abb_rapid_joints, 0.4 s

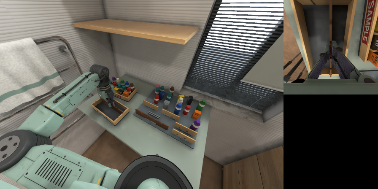R joints -95 93 82 105 -95 -97 101, 584 336 54, 0 0 -100, 94 -35 0, 4. Torso joints 551. Base. Camera 235 22 545, 70 19 -69, 26 -96 0
MoveAbsJ [-95.5,92.8,81.9,104.8,-94.6,-97.1,101.0], vmax, fine, tool0;
g_MoveTo 3.8;
Set_torso [551.1];
Set_base [0.0,0.0,0.0];

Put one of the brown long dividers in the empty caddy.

MoveAbsJ [-95.5,92.8,81.9,104.8,-94.6,-97.1,101.5], vmax, fine, tool0;
g_MoveTo 14.8;
Set_base [-0.1,0.2,0.0];
